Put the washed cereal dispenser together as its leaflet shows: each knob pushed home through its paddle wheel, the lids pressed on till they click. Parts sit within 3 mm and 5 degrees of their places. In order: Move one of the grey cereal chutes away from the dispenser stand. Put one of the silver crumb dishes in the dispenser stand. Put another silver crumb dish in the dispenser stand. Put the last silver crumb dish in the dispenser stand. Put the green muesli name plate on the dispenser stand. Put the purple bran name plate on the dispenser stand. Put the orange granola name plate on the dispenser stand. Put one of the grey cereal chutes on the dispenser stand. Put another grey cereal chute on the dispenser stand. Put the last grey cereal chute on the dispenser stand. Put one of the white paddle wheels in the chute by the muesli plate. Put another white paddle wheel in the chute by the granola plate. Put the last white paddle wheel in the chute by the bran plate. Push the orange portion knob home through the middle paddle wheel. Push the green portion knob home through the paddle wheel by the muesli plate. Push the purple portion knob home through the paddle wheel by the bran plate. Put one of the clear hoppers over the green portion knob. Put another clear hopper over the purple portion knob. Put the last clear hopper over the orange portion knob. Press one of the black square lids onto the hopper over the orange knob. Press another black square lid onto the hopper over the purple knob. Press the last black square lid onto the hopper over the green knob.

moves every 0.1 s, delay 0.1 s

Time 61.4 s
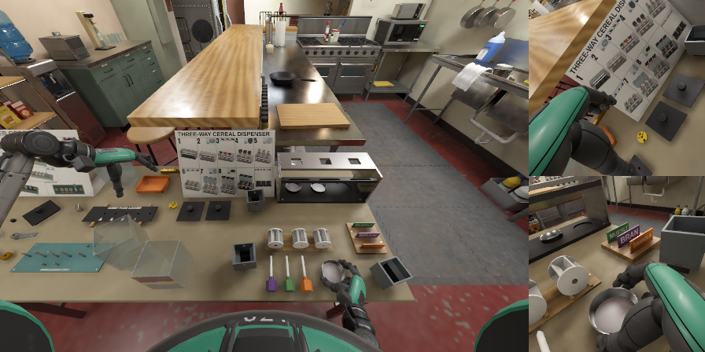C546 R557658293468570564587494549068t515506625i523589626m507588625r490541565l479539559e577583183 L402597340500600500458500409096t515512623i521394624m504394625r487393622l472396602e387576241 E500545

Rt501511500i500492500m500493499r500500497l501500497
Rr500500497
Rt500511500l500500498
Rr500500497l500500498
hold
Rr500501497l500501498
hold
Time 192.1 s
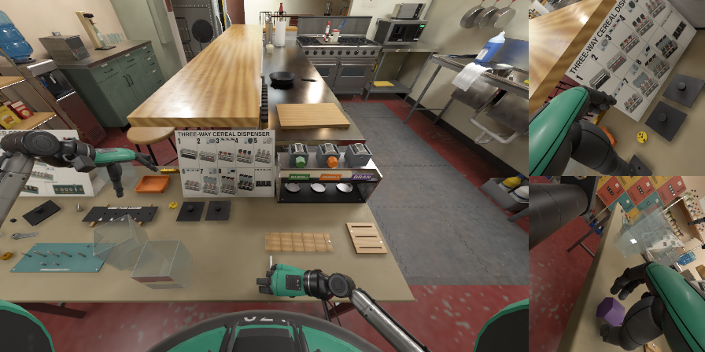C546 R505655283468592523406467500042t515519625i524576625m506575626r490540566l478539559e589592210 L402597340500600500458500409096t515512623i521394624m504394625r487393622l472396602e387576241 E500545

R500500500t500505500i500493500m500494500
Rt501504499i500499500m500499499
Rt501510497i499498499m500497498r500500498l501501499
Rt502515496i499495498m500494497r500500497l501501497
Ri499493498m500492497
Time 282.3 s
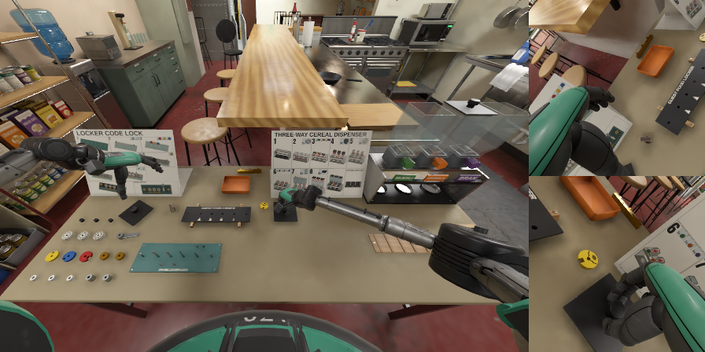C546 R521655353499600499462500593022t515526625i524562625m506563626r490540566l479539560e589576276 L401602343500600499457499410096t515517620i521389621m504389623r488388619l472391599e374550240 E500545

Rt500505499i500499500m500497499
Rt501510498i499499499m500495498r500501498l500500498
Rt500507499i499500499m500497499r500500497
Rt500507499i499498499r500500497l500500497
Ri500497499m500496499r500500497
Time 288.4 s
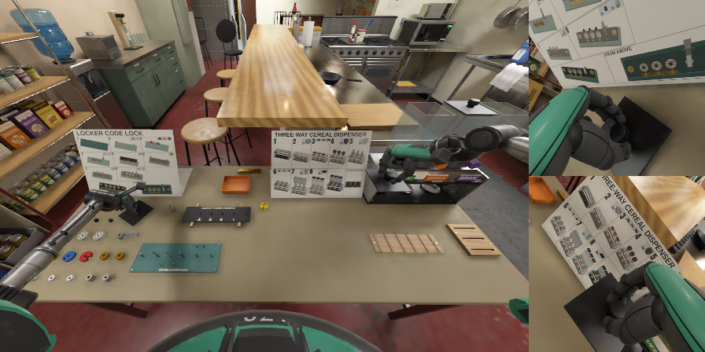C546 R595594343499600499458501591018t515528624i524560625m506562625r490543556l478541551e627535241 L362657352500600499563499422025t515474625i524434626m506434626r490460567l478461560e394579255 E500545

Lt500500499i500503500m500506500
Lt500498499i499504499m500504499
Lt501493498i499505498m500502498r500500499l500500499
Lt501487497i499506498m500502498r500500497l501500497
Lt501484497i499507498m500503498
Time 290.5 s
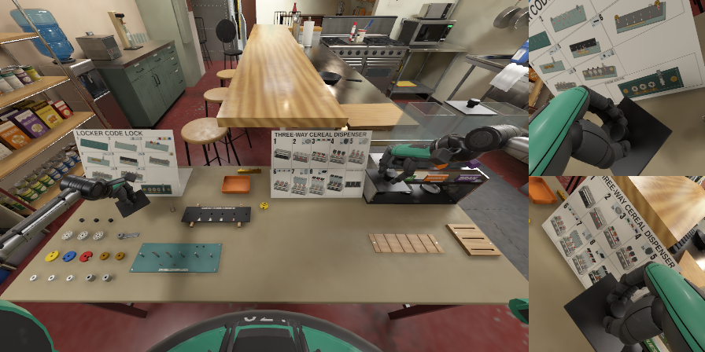C546 R595594343499600499458501591018t515528624i524560625m506562625r490543556l478541551e627535241 L371635350500600499541500409017t515472624i524439626m506439625r490457556l478458551e382568244 E500545

L523471494499519499500
L523470494499519499500
L522470494500519499500
L522471493500519500500
L522471494499519500500
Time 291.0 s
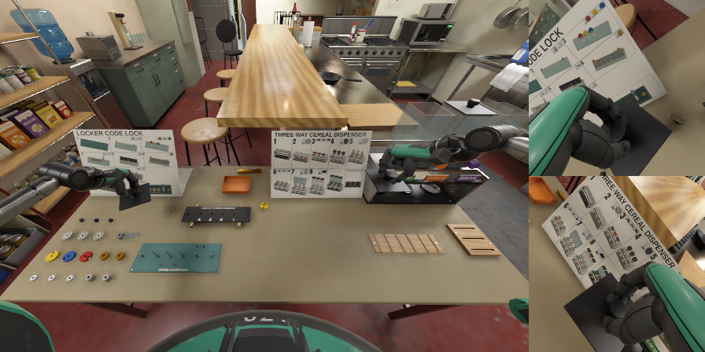C546 R595595343499600499458501591018t515528624i524560625m506562625r490543556l478541551e627535241 L382620347500600500509500400017t515472624i524439626m506439625r490457556l478458551e376557240 E500545

L522471494499519499500
L522471494500519499500
L522470494500519499500
L522470494500519499500
L521470495500519499500
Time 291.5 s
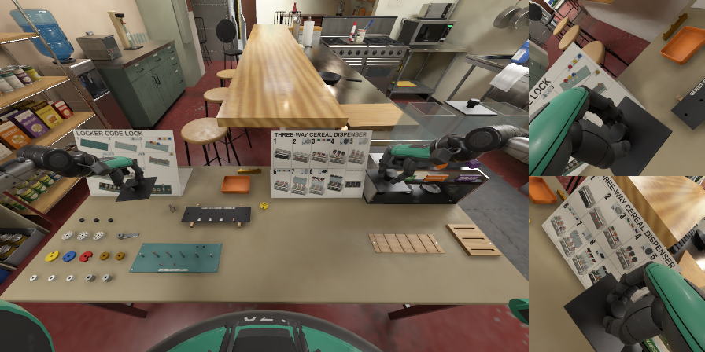C546 R595595343499600499458501591018t515528624i524560625m506562625r490543556l478541551e627535241 L393605344499600500476500403017t515472624i524439626m506439625r490457556l478458551e373548239 E500545

L516476496500515500500
L508487498500508500500
hold
hold
hold
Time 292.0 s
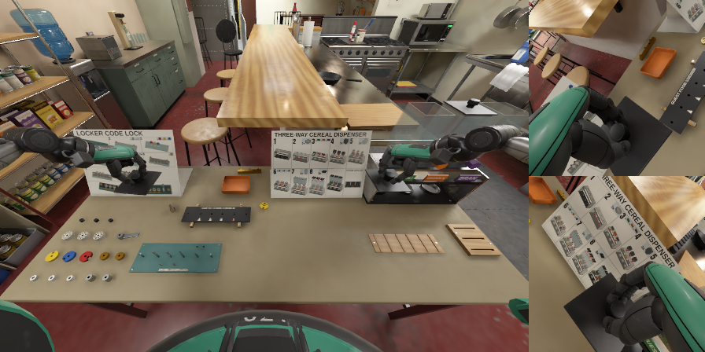C546 R595595343499600499458501591018t515528624i524560625m506562625r490543556l478541551e627535241 L400596343499600500457500410017t515472624i524439626m506439625r490457556l478458551e373546239 E500545

hold
hold
hold
L501500500
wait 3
B500499500
B500495500
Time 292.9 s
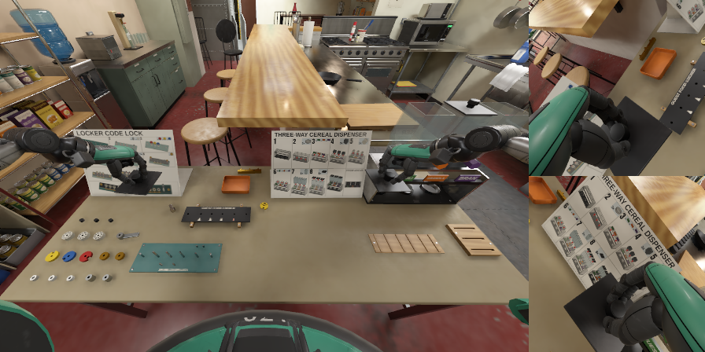C546 R595595343499600499458501591018t515528624i524560625m506562625r490543556l478541551e627535241 L400596343500600500457500410017t515472624i524439626m506439625r490457556l478458551e373546240 E500545

B500490500
B500484500
B500479500
B500473500
B499468500
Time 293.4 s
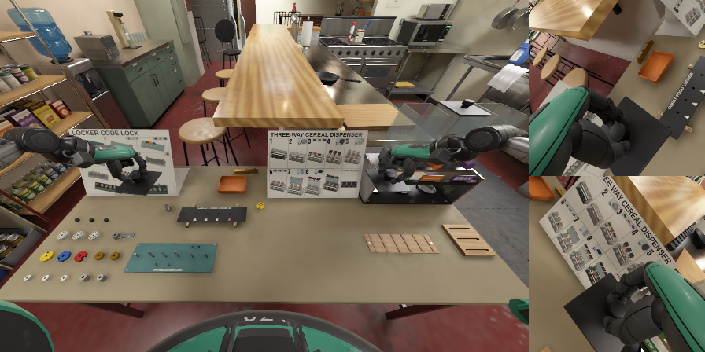C546 R595594343499600499458501591018t515528624i524560625m506562625r490543556l478541551e627535241 L400596343500600500457500410017t515472624i524439626m506439625r490457556l478458551e373546240 E500545

B499463500
L501499499 B499459500
Lt503487496i498508497m500504498 B500454500
B500450500
B500447500
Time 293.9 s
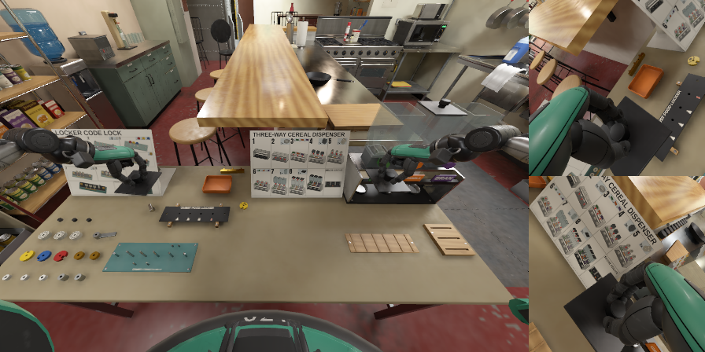C546 R595594343499600499458501591018t515528624i524560625m506562625r490543556l478541551e627535241 L400596343500600500457500410017t515472624i524439626m506439625r490457556l478458551e373546240 E500545

B499444500
B499441500
B499440500
B500439500
Lt501488497m500504499 B500437500
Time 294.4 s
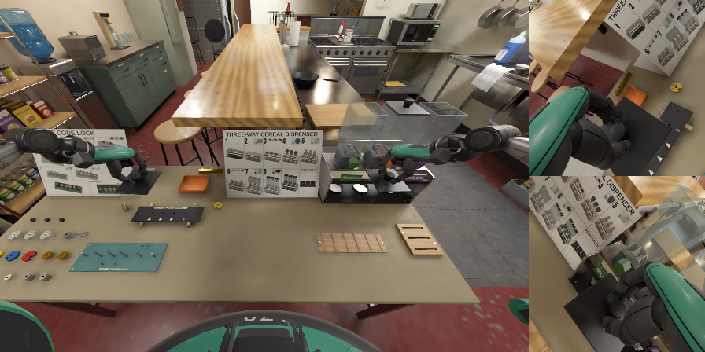C546 R595594343499600499458501591018t515528624i524560625m506562625r490543556l478541551e627535241 L400596343500600500457500410017t516471624i524438626m506439625r490457556l478458551e373546240 E500545

B499436500
B499437500
B499437500
B500438500
B499440500
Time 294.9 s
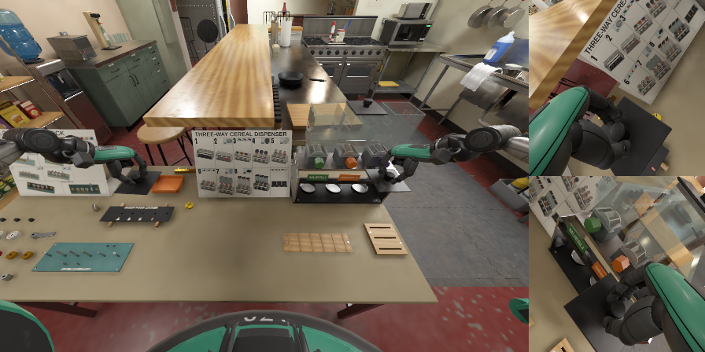C546 R595595343499600499458500591018t515528624i524560625m506562625r490543556l478541551e627535241 L400596343500600500457500410017t516471624i524439626m506439625r490457556l478458551e372546240 E500545

B500443500
B499445500
B500448500
B499452500
B500456500
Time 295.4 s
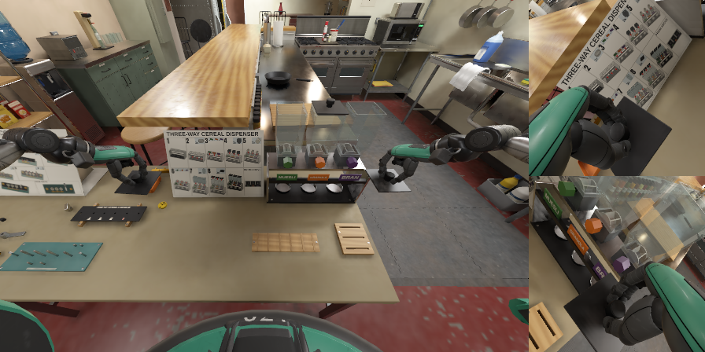C546 R595595343499600499458501591018t515528624i524560625m506562625r490543556l478541551e627535241 L400596343500600500457500410017t516471624i524439626m506439625r490457556l478458551e372546239 E500545

B499460500
B500464501
Rt502511497 B500469501
B500475500
Lt500488497i499508498 B499480499
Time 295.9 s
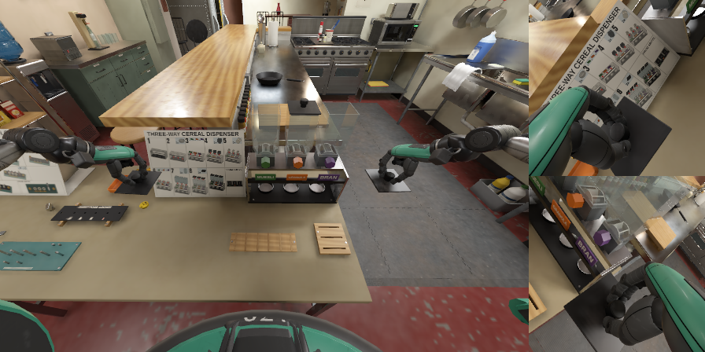C546 R595595343499600499458500591018t515528624i524560625m506562625r490543556l478541551e626535241 L400596343500600500457500410017t516471624i524439626m506439625r490457556l478458551e372546240 E500545

B500486500
B500491500
hold
hold
hold
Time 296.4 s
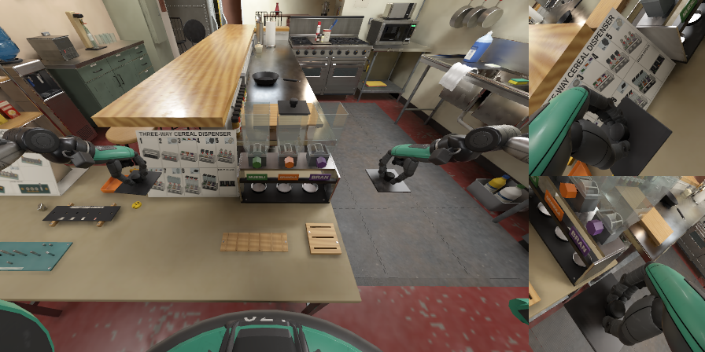C546 R595595343499600499458500591018t516528624i524560625m506562625r490543556l478541551e626535241 L400596343500600500457500410017t515472624i524439626m506439626r490457556l478458551e372546239 E500545

Rt500511497
hold
hold
R489481507
R476461514499501500500
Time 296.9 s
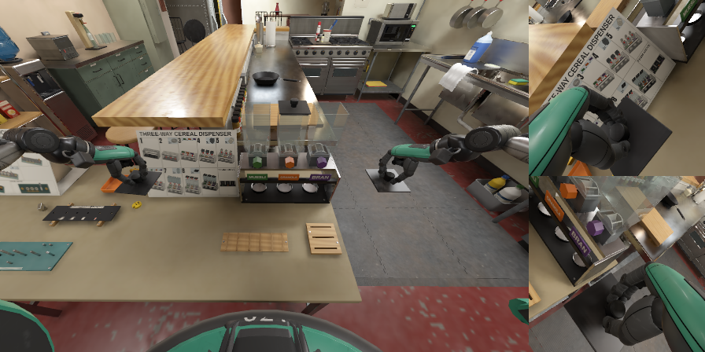C546 R595595343499600499458501591018t516528624i524560625m506562625r490543556l478541551e627535241 L400596343500600500457500410017t514472624i524439626m506439626r490457556l478458551e373546239 E500545

R468450518499501499500
R468451519499501499500
R469452519
R470452518499501500500
R470452518 Lt502488497m499505498
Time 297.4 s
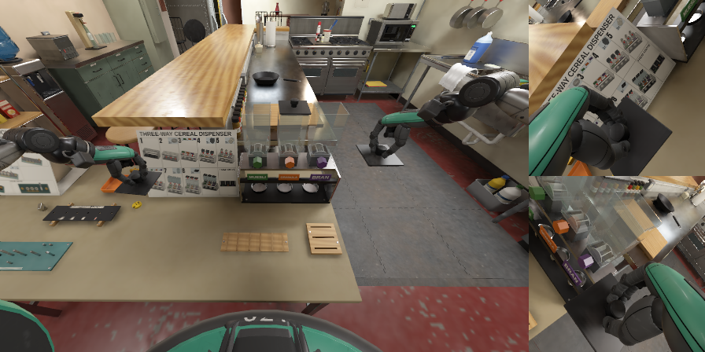C546 R581572351500600498460502592018t516528624i524560625m506562625r490543556l478541551e623539254 L400596343500600500457500410017t514472624i524439626m506439626r490457556l478458551e373546239 E500545

R470452520499501499500e479494542
R469456525499501499500
R468461531499501499500
R470472539
R473482546499501499500
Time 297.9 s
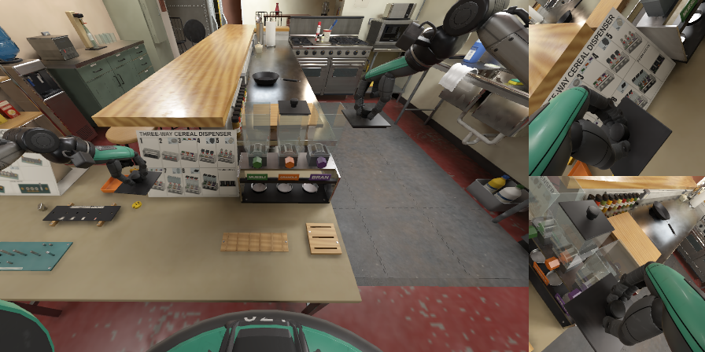C546 R565550363501600496461504592018t516528624i524560625m506562625r490543556l478541551e611536276 L400596343500600500457500410017t515472624i524439626m506439625r490457556l478458551e373546240 E500545

R477492550
R479499549500501499500
R486511537
R493518523
R500516511
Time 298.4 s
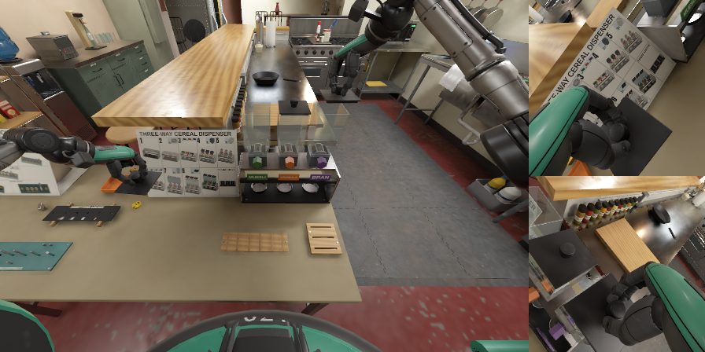C546 R553546385502600493462507592018t516528624i524560625m506562625r490543556l478541551e589530294 L400596343500600500457500410017t515472624i524439626m506439625r490457556l478458551e373546239 E500545

hold
hold
hold
R499503500502500501500t499511497
R498506500503499501500
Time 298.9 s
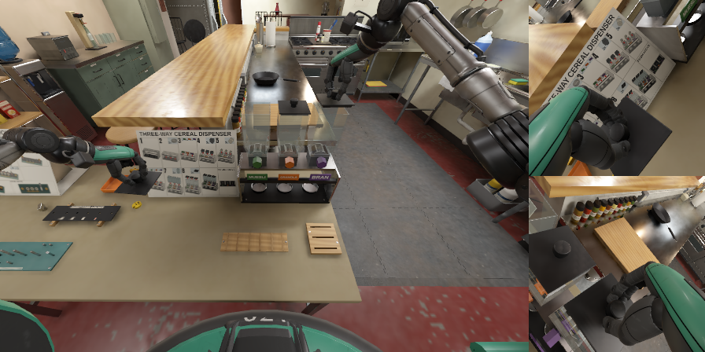C546 R553550389502600494462506592018t516528624i524560625m506562625r490543556l478541551e587531295 L400596343500600500457500410017t515472624i524439626m506439625r490457556l478458551e373546239 E500545

R499509499503499501500
R499508499503499502500
R500508499502499501500
R500506500e504502497
R500506500e503500498
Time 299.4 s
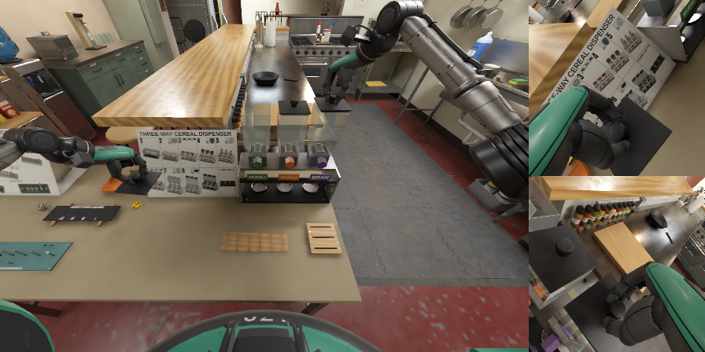C546 R553554389500600499461501592018t515528624i524560625m506562625r490543556l478541551e590535294 L400596343500600500457500410017t515472624i524439626m506439625r490457556l478458551e373546239 E500545

R500506500
hold
hold
hold
hold
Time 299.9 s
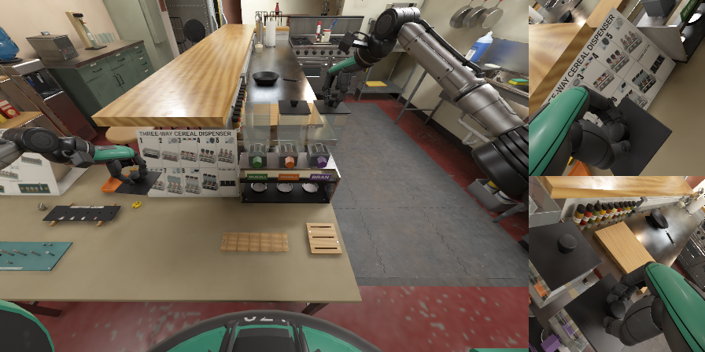C546 R553556389500600499461501592018t515528624i524560625m506562625r490543556l478541551e591535293 L400596343500600500457500410017t515472624i524439626m506439625r490457556l478458551e373546239 E500545

R500505499t501514497i499494498m499492497
R500510499t502523493i498489496m499488495l501500501
R500515500500500500500t503528490i498487495m499486494
R501518500m499485493
R501519501t504529489
R501517502t504528490l500500499
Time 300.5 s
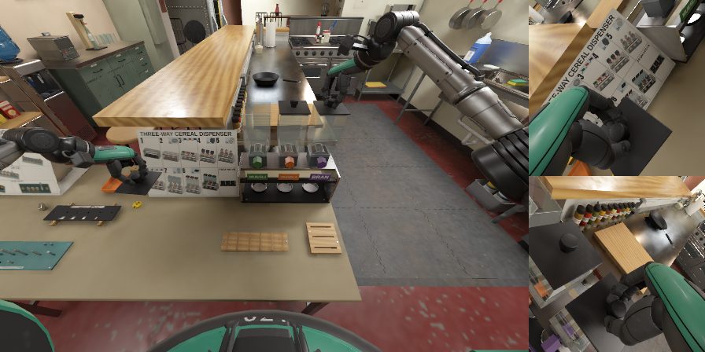C546 R553557389500600500461499592016t514530624i524559625m505562625r490543556l478541552e592536294 L400596343500600500457500410017t515472624i524439626m506439625r490457556l478458551e373546241 E500545

R501510503
R501503502
R501499502
R501496501
hold
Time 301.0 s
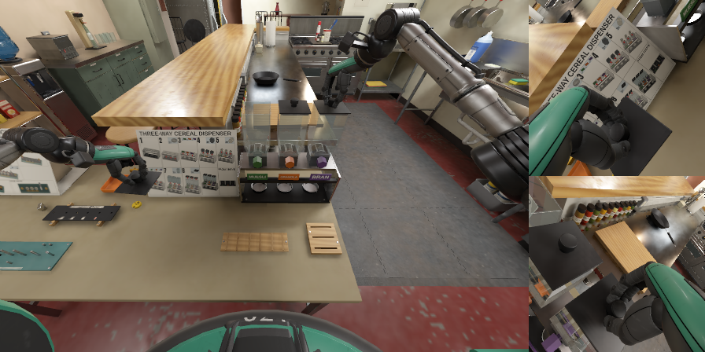C546 R552556389500600499461501592015t515530624i524559625m505561625r490543556l478541551e591536293 L400596343500600500457500410017t515472624i524439626m506439625r490457556l478458551e373546239 E500545

hold
hold
hold
hold
R500500500
R500501500t502521493i498491497m501489496
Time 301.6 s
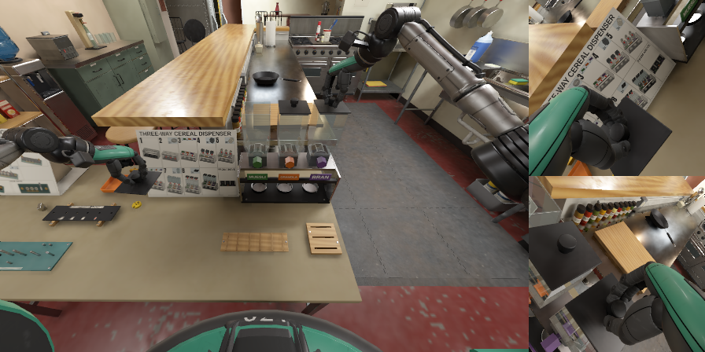C546 R553556389500600499461501592015t515530624i524559625m505561625r490543556l478541551e591535293 L400596343500600500457500410017t515472624i524439626m506439625r490457556l478458551e373546239 E500545

Rt500507498i499497499m500496499
Rt500499500i500501500m499500500 Lt503488497i498508497
Rt500499500i500501500m499501500
Rt500499500i500502500m500502500
Rt500499500i500502500m500503500
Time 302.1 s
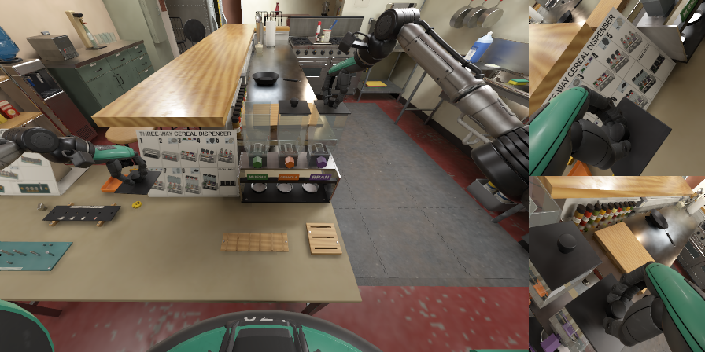C546 R553556389500600499461501592020t515527624i524561625m504562626r490543556l478541551e591536293 L400596343500600500457500410017t516472624i524439626m506440625r490457556l478458551e373546239 E500545

Rt500495500i500507500m500506500r500499501l500499501
Rt500492500i500511500m501510500r500500503l501498503
Rt500495500i500508500m502507500r500499504l501499505
Rl500499503
Rt500501500r500497504l500500502
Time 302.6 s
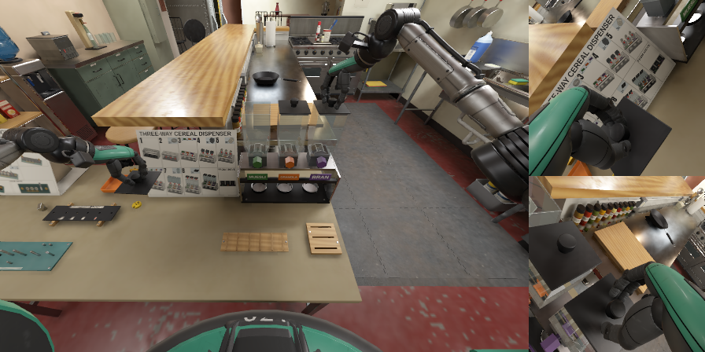C546 R553556389500600499461500592037t515521624i524572625m506572626r490542560l479540555e591536293 L400596343500600500457500410017t516472624i524439626m506440625r490457556l478458551e373546239 E500545

Rr500498504l500500502
R500499499r500499505 Lt501488497m500504498
Rr500500502l500500502
Rr500500502
R500499500l500500502
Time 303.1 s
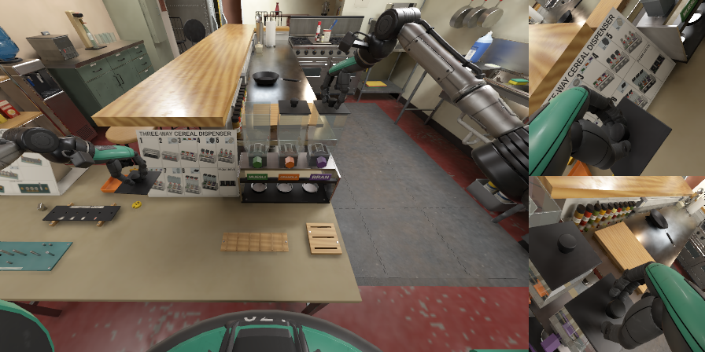C546 R553556389500600499461501592036t515521624i524572625m506573626r490540565l478539557e591536293 L400596343500600500457500410017t515472624i524439626m506440625r490457556l478458551e373546239 E500545

hold
R500499500l501500501
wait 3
R502482501 L516487508
R506468504 L533475516
R520470514 L543468521500499501500t500488497i499508498m500503499
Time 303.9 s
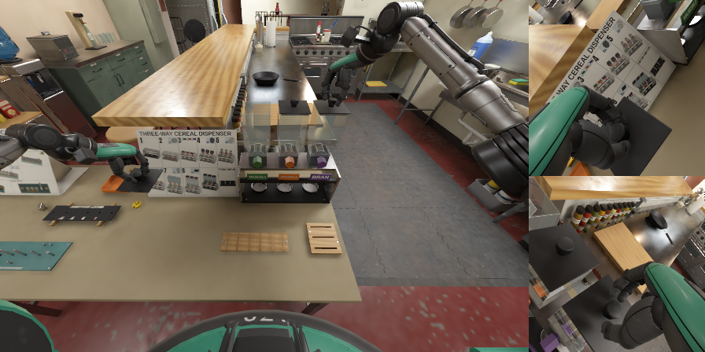C546 R553551389500600499461500592036t515521624i524572625m506573626r490540566l479539559e591535294 L404593345500600500457500410017t515472624i524439626m506440625r490457556l478458551e373548241 E500545

R536487523 L543469520
R547502523 L543468521
R548512515500499500500 L542468521499499500500
R541523497 L541469520
R531530480e541527480 L541470519
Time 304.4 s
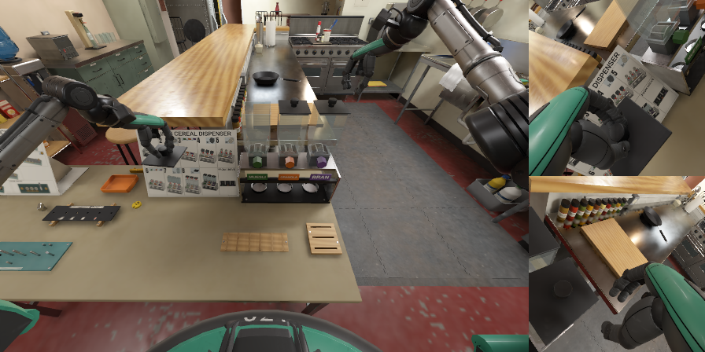C546 R572549397499600499460501592036t515521624i524572625m506573626r490540566l479539559e583526297 L426577356499600498458498409017t514472624i524439626m506439625r490457556l478458551e383558260 E500545

R524535467e554534466 L542469519
R518536460e550532462 L543468519
R514538458500499500500e544528458 L542469520500499500500
R513538458 L542469520
R512537459499499501500 L542469521500499500500
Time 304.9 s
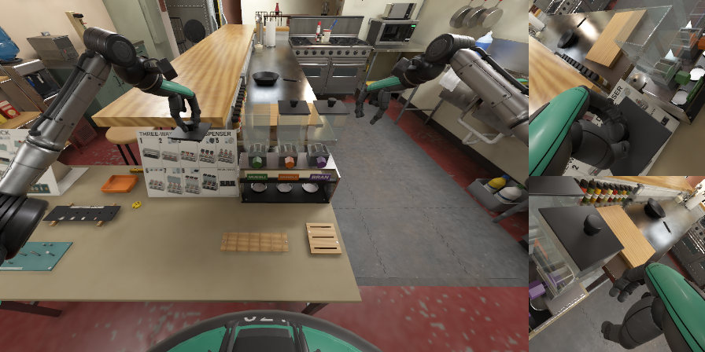C546 R582568380501600500459500591036t515521624i524572625m506573626r490540566l479539559e605541281 L448561366499600497459497409017t514472624i524439626m506439625r490457556l478458551e397556281 E500545

R513537459 L542470521
R513537459 L544472521
R514536459 L546475522500500500500t503488497m500505498
R514537459499499501500 L548481523
R514537459 L549487524500499500500
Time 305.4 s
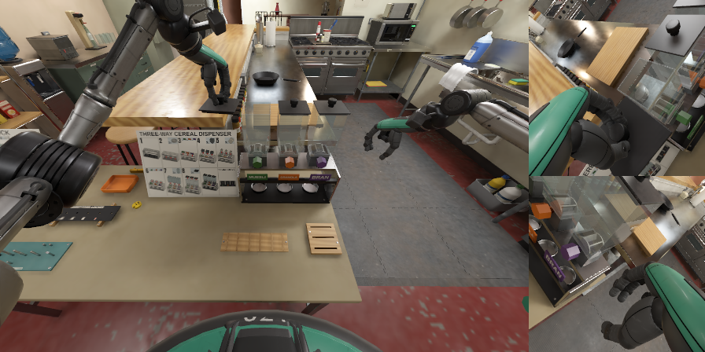C546 R589586359500600500459500591036t515521624i524572625m506573626r490540566l479539559e620545259 L471548377498600496459495409017t515472624i524439626m506439625r490457556l478458551e417544297 E500545

R513537459 L549494524500499500500
R513535461 L547499523
R509523474 L534509519
R504509489500499500500 L519518514
R499500499 L506517509
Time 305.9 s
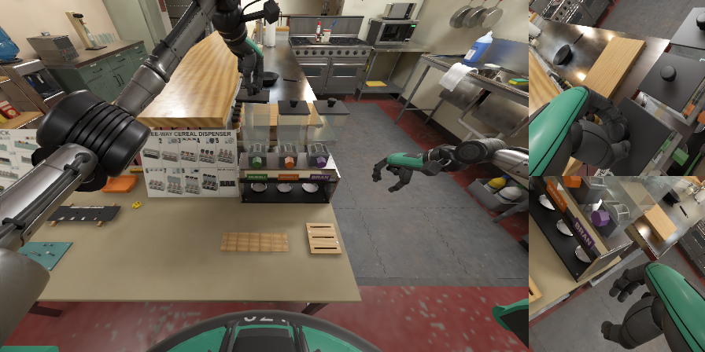C546 R595602342499600499458500591036t515521624i524572625m506573626r490540566l479539559e626537241 L492547387498600495460494409017t515472624i524439626m506440625r490457556l478458551e440533303 E500545

hold
hold
hold
hold
hold
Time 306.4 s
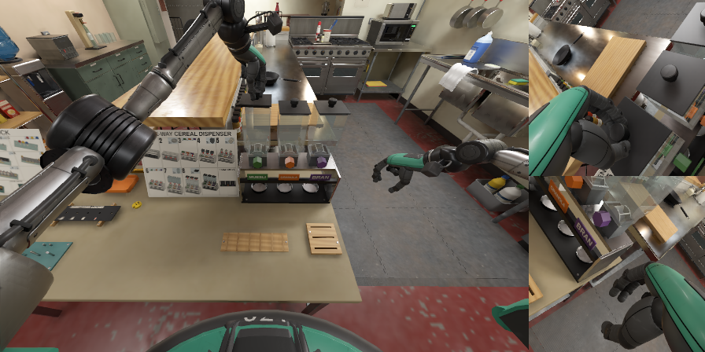C546 R595602342499600499458501591036t515521624i524572625m506573626r490540566l479539559e627537241 L493551389498600495460495409017t515472624i524439626m506440625r490457556l478458551e443534303 E500545

hold
R500500500
L499500500499500500500
hold
hold
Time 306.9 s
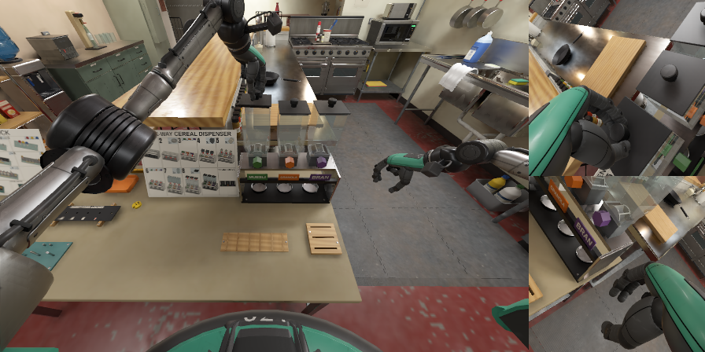C546 R595602342499600499458500591036t515521624i524572625m506573626r490540566l479539559e627537241 L493551389498600495460494409017t515472624i524439626m506440625r490457556l478458551e443534303 E500545

L500502500502499499500
L500506500503498498500
L499509501504498498500
R500499500 L498508501504498498500
L499507500
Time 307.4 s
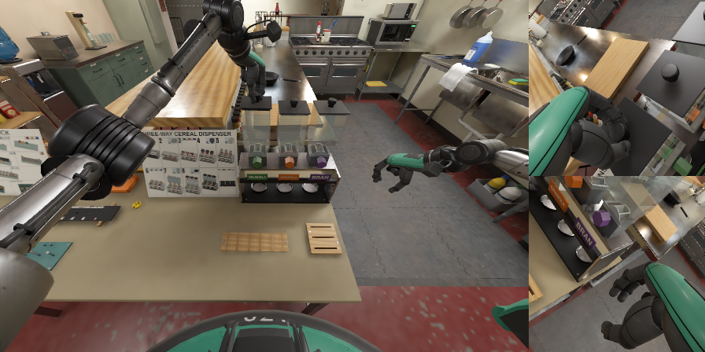C546 R595602342499600499458500591036t515521624i524572625m506573626r490540566l479539559e627537241 L493553389500600499462499408017t515472624i524439626m506440625r490457556l478458551e440537303 E500545

L500507500
L500506500
L500506500
hold
hold
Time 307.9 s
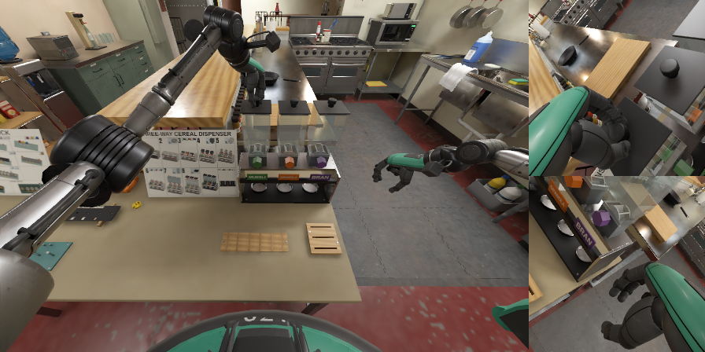C546 R596602342499600499458500591036t515521624i524572625m506573626r490540566l479539559e627537241 L493557389501600500462501407017t515472624i524439626m506440625r490457556l478458551e438541302 E500545

hold
L500504499t502480494i498511496m500507496r500500501l500500501
L500509499t503472490i497515494m500512494
L500514499t503471490i497516494
L500517500r500499499l500500499
L500518501t503472489m499513494
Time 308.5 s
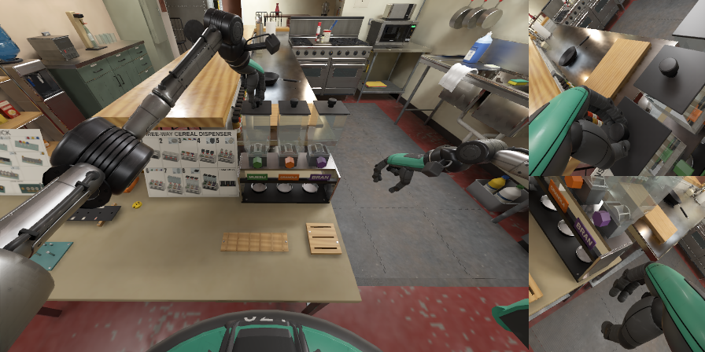C546 R596602342499600499458500591036t515521624i524572625m506573626r490540566l479539559e627537242 L493557390502600501462502407016t515471624i524439626m507440625r490458557l478458552e438542303 E500545

L500516502
L500510502e497501500
L500502502
L500498501
L501495500
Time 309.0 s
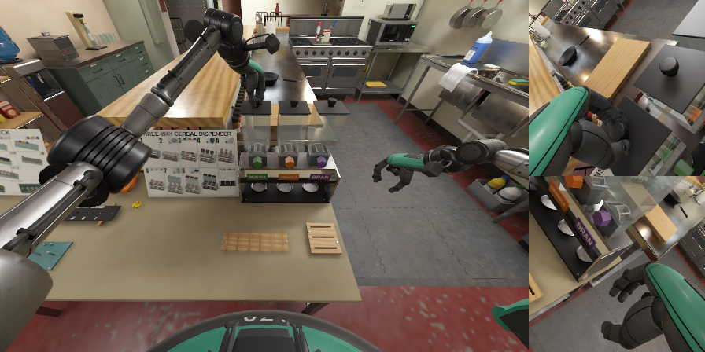C546 R596602342499600499458500591036t515521624i524572625m506573626r490540566l479539559e627537241 L493557390501600501463501407016t515470624i525439626m506440625r490457556l478458551e438541303 E500545

L500495499500500500500
L500495498
hold
hold
hold
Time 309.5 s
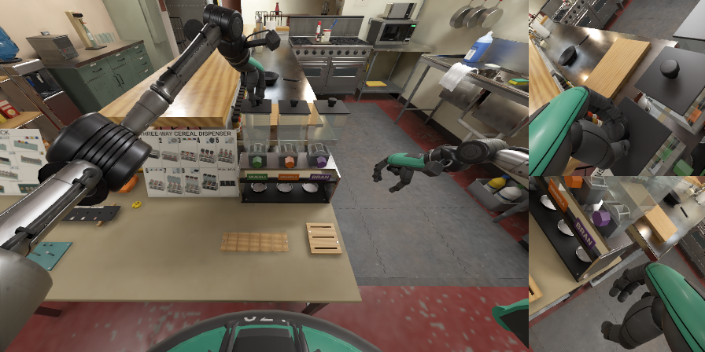C546 R596602342499600499458500591036t515521624i524572625m506573626r490540566l479539559e627537241 L493556389501600500462501407016t515470624i525439626m506440625r490457556l478458551e438540302 E500545

L500501500
L500503499t502478493i497512496m499510496
L500502499t501493498i499504499m500503499
Lt500501500i500499500m500499500
Lt500501500i500499500
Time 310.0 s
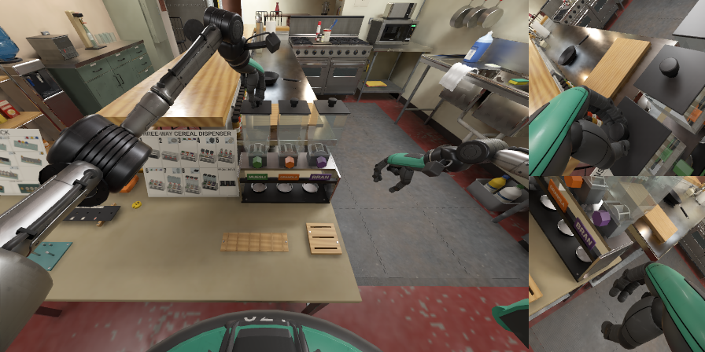C546 R596602342499600499458501591036t515521624i524572625m506573626r490540566l479539559e627537241 L493557389501600500463501407016t514471624i524439626m506440625r490457556l478458551e438541302 E500545

Lt500501500i500498500m500498500
R500500500 Lt500502500i500498500m500498500
Lt500505500i500493500m500494500r500501501l500501501
Lt501509500i499489499m500489499r500500503
Lt501505500i499492499m500491499r500501505l501502505
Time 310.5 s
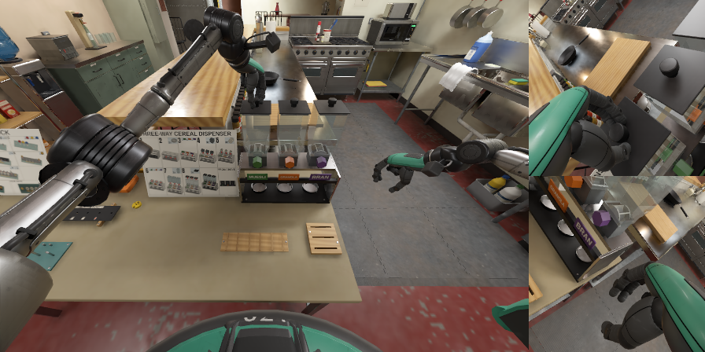C546 R596602342499600499458500591036t515521624i524572625m506573626r490540566l479539559e627537241 L493557389501600500462501407028t514476624i525433626m506434626r490457556l477459551e438541302 E500545

Lt500501500i499497500m500496500r500503505l501501504
Lt500499500r500502505
Lr500501505l501500504
L500499500r500500502l501501504
Lr500500502
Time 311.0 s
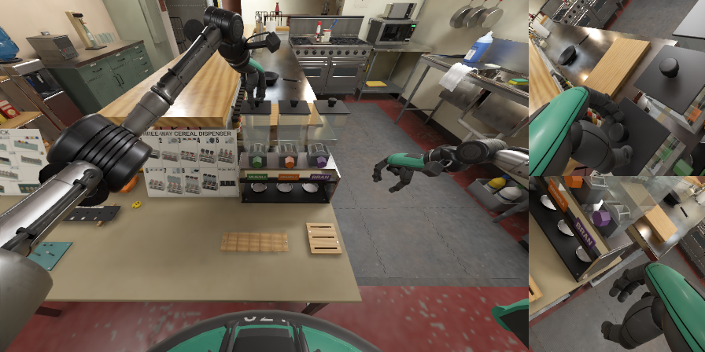C546 R596602342499600499458500591036t515521624i524572625m506573626r490540566l479539559e627537241 L493557389501600500462501407037t515479624i524428626m506427625r490460565l479461557e438541302 E500545

L500498500
hold
hold
L500499499
hold
hold
